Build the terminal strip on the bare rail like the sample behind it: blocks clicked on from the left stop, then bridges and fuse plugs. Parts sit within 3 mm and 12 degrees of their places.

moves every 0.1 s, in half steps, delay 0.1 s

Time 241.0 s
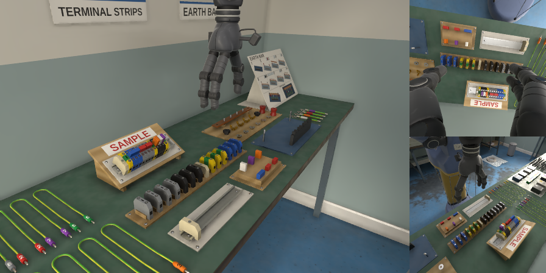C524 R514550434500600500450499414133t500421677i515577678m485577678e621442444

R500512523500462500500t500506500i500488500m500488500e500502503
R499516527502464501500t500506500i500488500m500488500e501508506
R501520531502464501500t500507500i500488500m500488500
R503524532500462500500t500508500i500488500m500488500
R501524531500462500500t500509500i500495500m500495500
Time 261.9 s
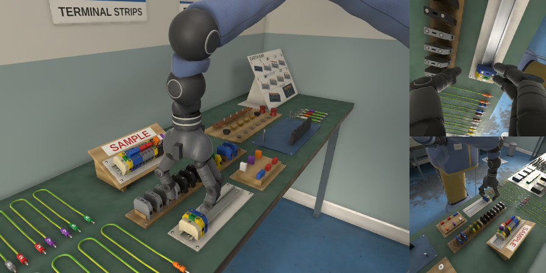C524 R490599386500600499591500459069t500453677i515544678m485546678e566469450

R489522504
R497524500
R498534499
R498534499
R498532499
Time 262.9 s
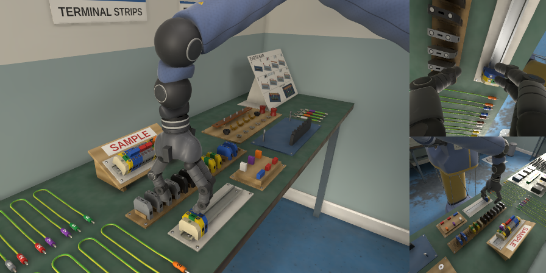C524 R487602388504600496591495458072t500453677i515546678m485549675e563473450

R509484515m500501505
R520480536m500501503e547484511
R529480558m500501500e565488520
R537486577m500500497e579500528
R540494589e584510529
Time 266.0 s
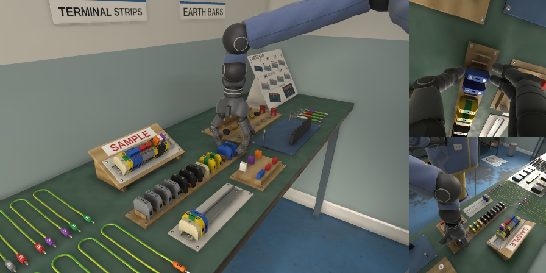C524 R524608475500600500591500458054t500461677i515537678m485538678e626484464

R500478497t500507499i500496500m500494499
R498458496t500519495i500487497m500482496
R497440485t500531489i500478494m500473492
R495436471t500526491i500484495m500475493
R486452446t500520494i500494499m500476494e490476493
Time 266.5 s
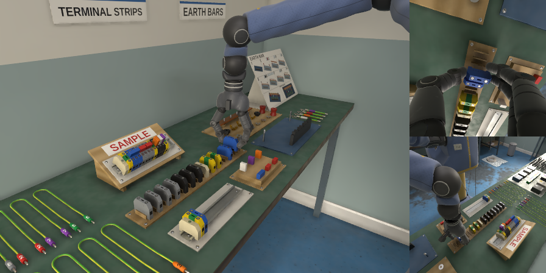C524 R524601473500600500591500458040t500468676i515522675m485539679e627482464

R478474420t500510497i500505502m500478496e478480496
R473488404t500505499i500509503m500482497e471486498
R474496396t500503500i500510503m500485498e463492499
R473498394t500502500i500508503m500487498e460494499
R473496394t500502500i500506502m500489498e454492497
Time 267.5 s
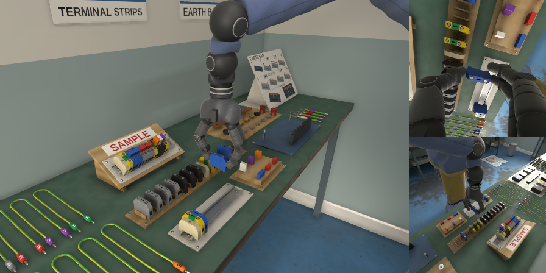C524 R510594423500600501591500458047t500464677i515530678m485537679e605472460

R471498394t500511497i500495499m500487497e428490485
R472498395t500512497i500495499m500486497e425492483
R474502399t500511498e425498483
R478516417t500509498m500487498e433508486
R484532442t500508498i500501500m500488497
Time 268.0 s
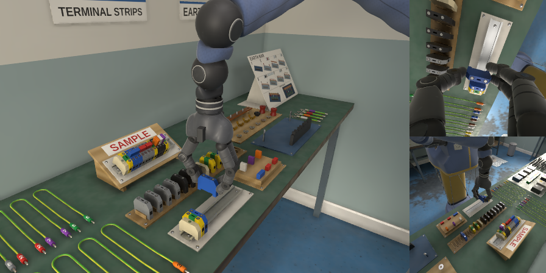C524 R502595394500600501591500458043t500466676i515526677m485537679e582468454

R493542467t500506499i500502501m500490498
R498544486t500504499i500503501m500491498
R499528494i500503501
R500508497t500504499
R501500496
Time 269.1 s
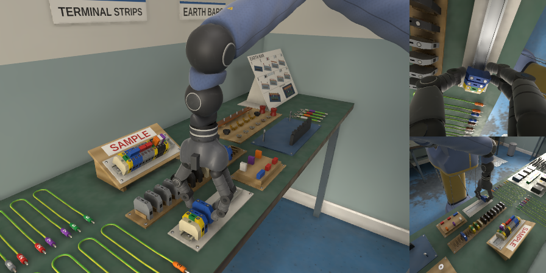C524 R500605386500600500591500458045t500465677i515527677m485537678e571475454

R491510488500498500500m500489498
R495510491m500488498
R498506493
R501504496e495502496
hold
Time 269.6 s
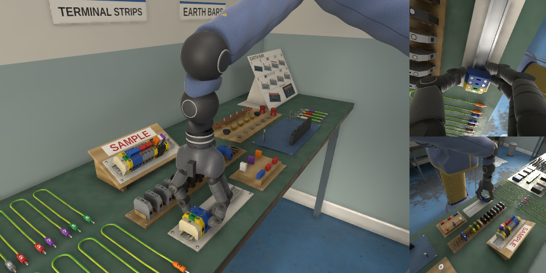C524 R498608384500600499591500459044t500465677i515527677m485537678e567477453

hold
hold
R501502498t500506499m500491498
Rt500502500m500497500
R500500497t500499500i500501500m500501500
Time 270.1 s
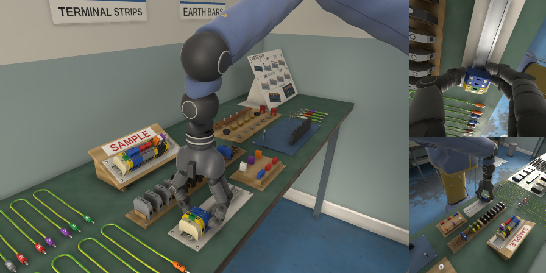C524 R498609384500600499591500459044t500465677i515527677m485537678e567476453

R498492499501500498500t500498500i500502500m500502500
R496470502t500497500i500504500m500503500
R489450504t500496500i500505500m500504500
R476450514t500490500i500515501m500510500
R464464523500502500500t500491500i500514501m500507500
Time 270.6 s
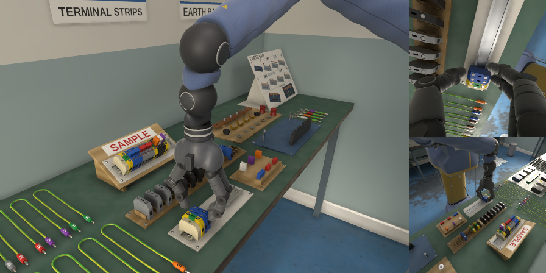C524 R497603385501600500591499459052t500462677i515531677m485541679e568473452

R463488525i500511501m500503500e500498500
R471510518502502501500e492508501
R484522508e491518505
R493522502i500502500e494522508
R497528500m500498500e494524508
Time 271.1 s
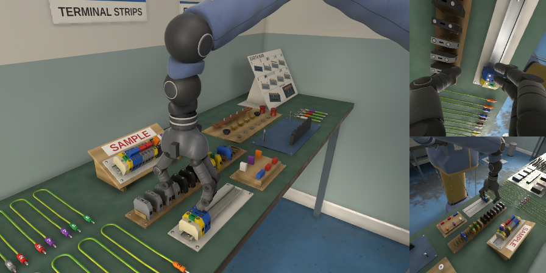C524 R489601390501600499591499458071t500453677i515545678m485548678e567472451

R498536499m500496501e492524507
R498534499m500495502e495520506
Rm500494504
Rm500493505
Rm500492506
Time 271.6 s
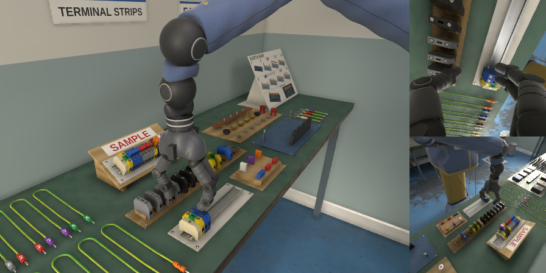C524 R489602391504600497591495458073t500453677i515546678m485550674e566474452

R501524498t500495500i500505500m500496506
R502506501
R504488508m500497505
R515480527
R523478546m500498501
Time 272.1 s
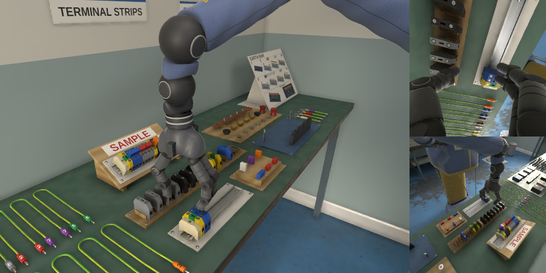C524 R489601392503600497591496458079t500449677i515550678m485550680e567473452

R530482569m500502498e573494523
R537492587e583502526
R538498595m500503498e585510528
R537498597e580514524
R538498595m500501499e578514520
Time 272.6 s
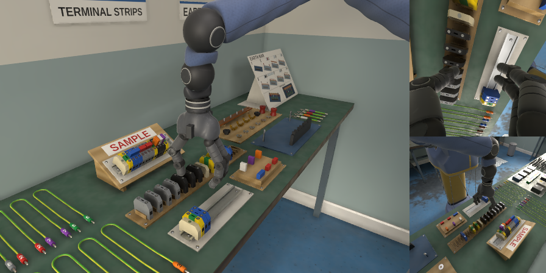C524 R497598412500600499591500458079t500448677i515551678m485550679e587472458

R536498594e573514516
R536496594e567516514
R538498595e566514513
R538498595e561514509
R538498595e555516507
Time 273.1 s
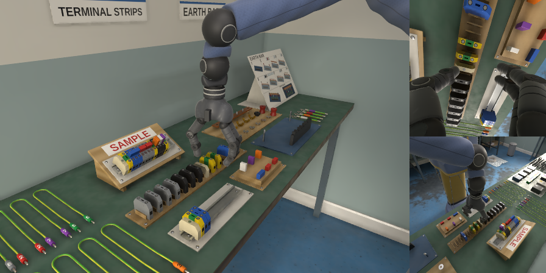C524 R508598440500600499591500458080t500448677i515551678m485550678e608475462

R538498592e551516506
R536498588e542512505
R527496569
R519496547
R509500522
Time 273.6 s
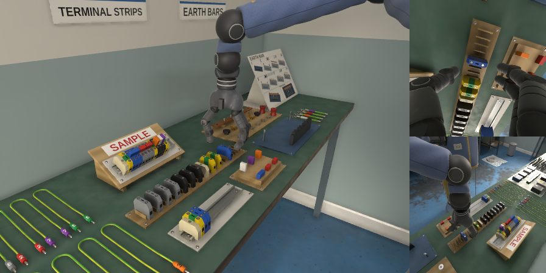C524 R518598465500600499591500458080t500448677i515551678m485550678e622478463

R502502504
R500500497
R500498497500500500500
hold
hold
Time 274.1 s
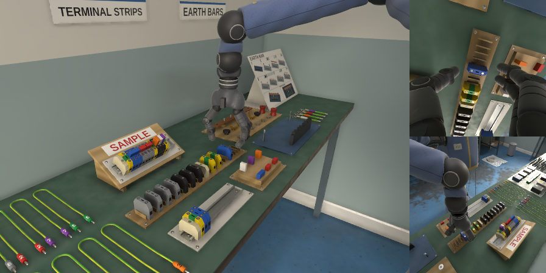C524 R519599468500600500591500458080t500448677i515551678m485550678e623479463

R499524494t500504500i500496500m500496500
R498548493t500512500i500488500m500488500
R498542496t500512500i500488500m500488500
R500524497t500512500i500488500m500488500
R501508496t500504499i500497500m500497500e497504500
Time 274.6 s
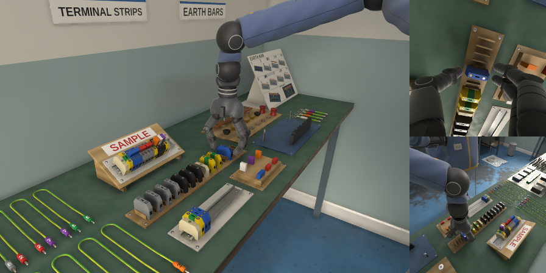C524 R519607468500600500591500458061t500458677i515542678m485541678e621483465

R502496497t500518495i500486497m500486497
R501476498t500533488i500475493m500474493
R498456496t500540483i500469490m500466489
R497442485t500531487i500482494m500466489
R494438468t500524492i500494499m500465491
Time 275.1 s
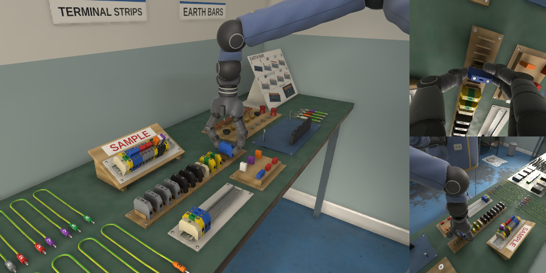C524 R519604468500600500591500458034t500472674i515515672m485542679e622481464

R490452441t500516496i500505504m500467493e489474491
R484474417t500510498i500510505m500472494
R477490402t500505499i500512504m500477495
R478496394t500501500i500513504m500482497
R477498392t500501500i500511503m500485498e455488496
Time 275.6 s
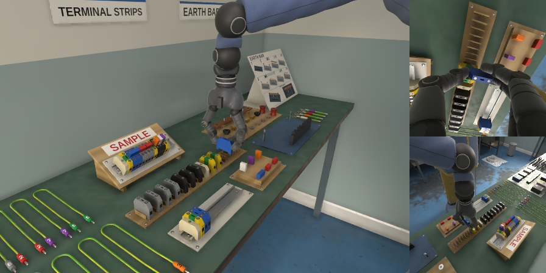C524 R515594450500600500591500458036t500471675i515517674m485542679e618475462

R479498390t500501500i500509502m500488498e449488494
R479496390t500502500i500506501m500491499e445490493
R479498390t500502500e442492490
R477498392t500504499i500501500m500490498e437492490
R477498389t500506499m500490498e431492487
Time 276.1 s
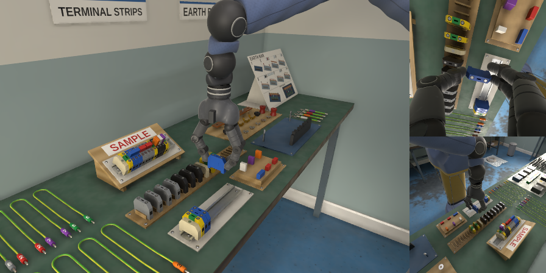C524 R509594421500600501591500458046t500465677i515530677m485538679e602471459

R477498392e429488483
R478502397t500507498i500499500m500490498
R482516415m500491498
R488532437
R494542465
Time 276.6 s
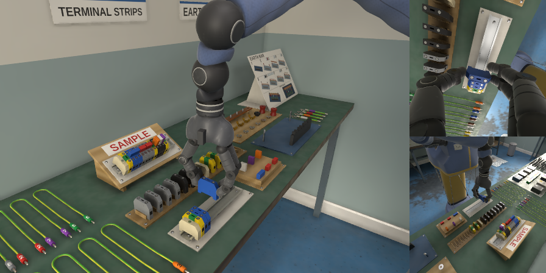C524 R503596393500600501591500458046t500465677i515529677m485537679e581468454

R498544483i500499500m500489498
R500528493t500507499m500488498
R500510497
Rm500489498
R501498498m500490498
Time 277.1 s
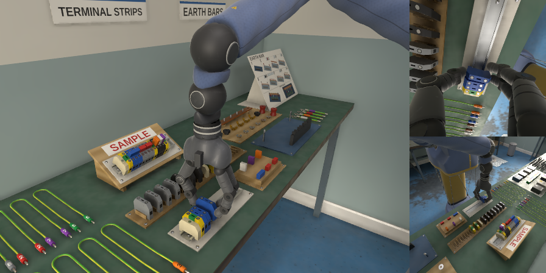C524 R502605388500600500591500458045t500465677i515528677m485537679e574474455

Rt500505499i500501500m500491498
Rt500504499i500502500m500492498
R498498496
R495502491501498498500t500504499e486498495
R490506487502496497500t500507498i500499500m500490498
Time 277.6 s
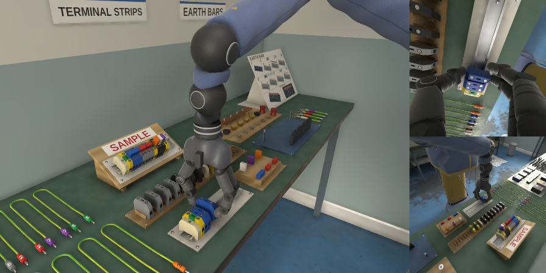C524 R502605388500600500591500458046t500465677i515530677m485537678e574474455

R491508488t500510497i500496499m500488497
R495510491t500512497m500487497
R499508494
R500504497t500510498
Rt500509498m500488498
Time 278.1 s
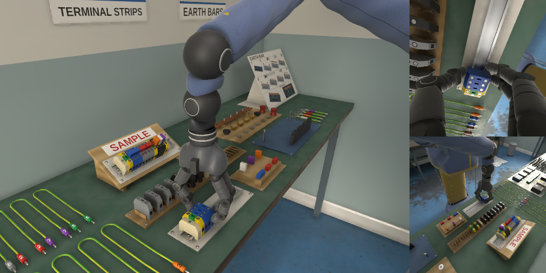C524 R500608386501600500591499459044t500466676i515526676m485537678e569475453

Rt500508498
Ri500501500
Rt500507499m500489498
R500500497t500505499m500492498
Rt500502500m500497500
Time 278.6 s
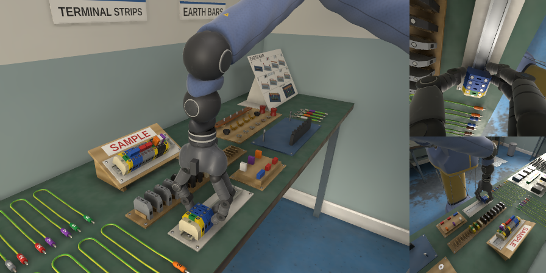C524 R500608386501600500591499459044t500466677i515527676m485538678e568475453

R501502498t500499500m500501500
R501498498t500498500i500502500m500502500
R500490497t500497500i500503500m500503500
R496468499t500496500i500505500m500504500
R491450505t500489500i500515501m500510500
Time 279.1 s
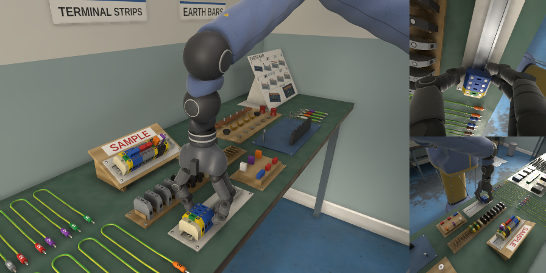C524 R500608387501600500591499459049t500463677i515529676m485540678e569475453

R476452514500502500500i500515501m500506500e518472496
R462464523499502502500i500512501m500502500e512482497
R463488525499502502500
R473510519
R483522509
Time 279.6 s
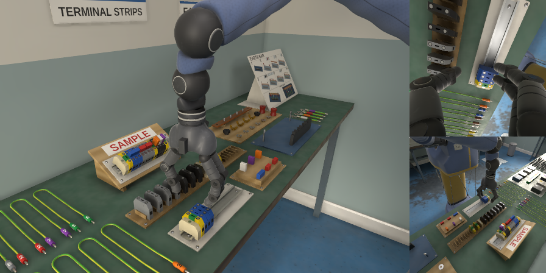C524 R493599392501600500591499458071t500453677i515545678m485546678e571470452

R493524502
R498526499
R500534497
R498534499
R498530499505502506500m500498504
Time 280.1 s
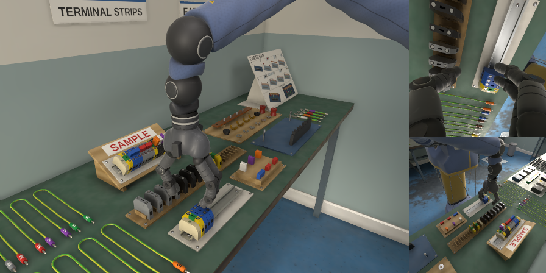C524 R491602393503600498591497459072t500452677i515545678m485548675e569473453

hold
Rm500496505
R502524497t500496500i500505501m500500506
R500506500i500505500
R496486505m500501506e514484498
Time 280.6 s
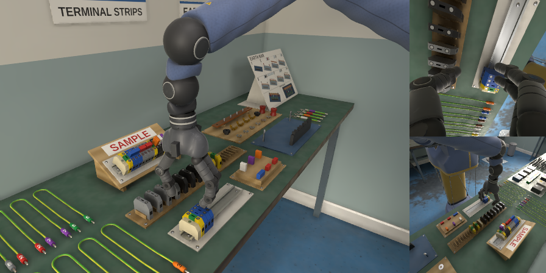C524 R490602393504600496591495459074t500452677i515546678m485549676e569474453

R489480521m500501504
R477478540t500499500i500501500m500500501
R465484559m500500498
R455494571m500500497
R460498562e499504502
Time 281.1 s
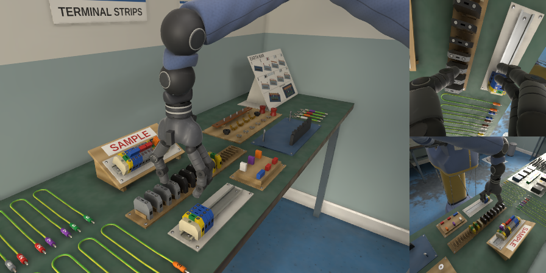C524 R485598403500600499591499458079t500448677i515550678m485550681e572471453

R473498542
R487498520
R496502505
hold
hold
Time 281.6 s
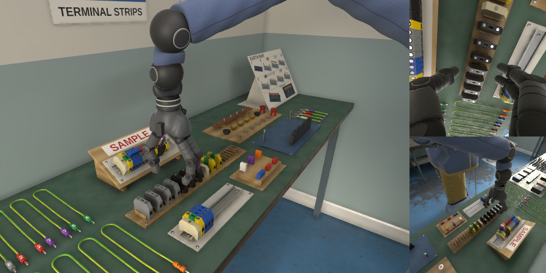C524 R479599414500600499591500458080t500448677i515550678m485551679e571472453

hold
R499520494
R499542494
R500546497
R500534497
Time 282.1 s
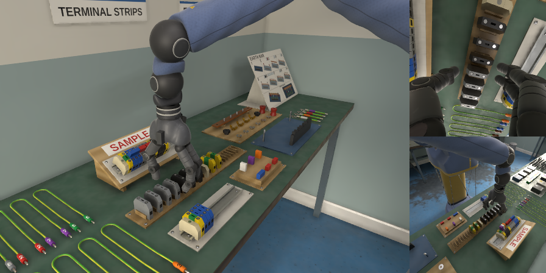C524 R478605413500600500591500458080t500448677i515550678m485551679e570475454

R501516498
R502502497
hold
hold
Rt500512500m500490500
